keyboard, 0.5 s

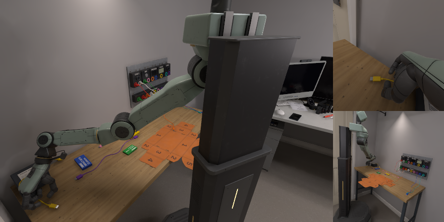R -524 664 458, 19 98 -10, -49 0 -87, 13, tips 22 34 129, 23 79 130, 8 52 90, -14 49 80. Base. Camera 689, 0 45 89, 100 0 0

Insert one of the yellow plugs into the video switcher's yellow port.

> d17 f8 s6 q6
